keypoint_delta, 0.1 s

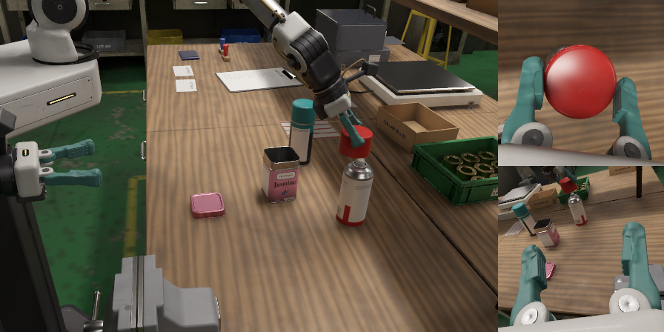R -216 324 538, 92 7 39, 39 1 -92, 72. L 229 396 804, 58 81 -10, -16 -1 -99, 64. Camera 624, 2 52 86, 100 -3 0

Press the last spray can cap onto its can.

R500500500500500500501500500 L519507505504501513497500497
